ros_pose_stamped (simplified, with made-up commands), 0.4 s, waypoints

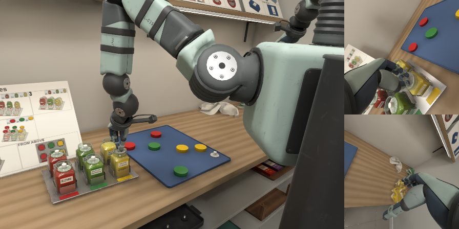R 462 -103 396, 0 0 -100, 100 0 0, 81, tips 13 -10 103, 18 89 104, 3 90 105, -11 90 102. L 301 447 107, 0 0 -100, -91 -42 0, 5, tips 11 -29 104, 21 -45 105, 5 -48 105, -9 -37 47. Base. Camera -428 333 485, 94 -6 -33, -4 -100 7
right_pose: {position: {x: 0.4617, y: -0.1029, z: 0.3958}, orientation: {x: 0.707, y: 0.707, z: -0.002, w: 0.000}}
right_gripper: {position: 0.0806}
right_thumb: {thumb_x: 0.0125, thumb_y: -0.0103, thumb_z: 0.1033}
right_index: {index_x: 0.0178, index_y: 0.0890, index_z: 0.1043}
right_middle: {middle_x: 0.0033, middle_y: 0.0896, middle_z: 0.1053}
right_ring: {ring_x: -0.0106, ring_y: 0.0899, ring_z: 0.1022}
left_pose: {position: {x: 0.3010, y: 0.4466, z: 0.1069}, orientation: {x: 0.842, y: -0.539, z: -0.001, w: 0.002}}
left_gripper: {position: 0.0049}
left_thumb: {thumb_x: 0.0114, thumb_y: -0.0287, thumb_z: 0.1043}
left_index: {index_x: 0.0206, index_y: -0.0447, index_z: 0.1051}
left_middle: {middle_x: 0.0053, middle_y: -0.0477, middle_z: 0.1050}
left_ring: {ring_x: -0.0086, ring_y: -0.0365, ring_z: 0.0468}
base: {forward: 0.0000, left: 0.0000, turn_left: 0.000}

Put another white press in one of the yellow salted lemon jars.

right_pose: {position: {x: 0.4617, y: -0.1036, z: 0.3957}, orientation: {x: 0.707, y: 0.707, z: -0.001, w: 0.000}}
left_pose: {position: {x: 0.3010, y: 0.4465, z: 0.0959}, orientation: {x: 0.842, y: -0.540, z: -0.001, w: 0.003}}
left_gripper: {position: 0.0000}
left_thumb: {thumb_x: 0.0135, thumb_y: -0.0370, thumb_z: 0.1014}
left_index: {index_x: 0.0187, index_y: -0.0407, index_z: 0.1041}
left_middle: {middle_x: 0.0051, middle_y: -0.0437, middle_z: 0.1032}
left_ring: {ring_x: -0.0086, ring_y: -0.0366, ring_z: 0.0467}
base: {forward: -0.0002, left: -0.0003, turn_left: 0.000}
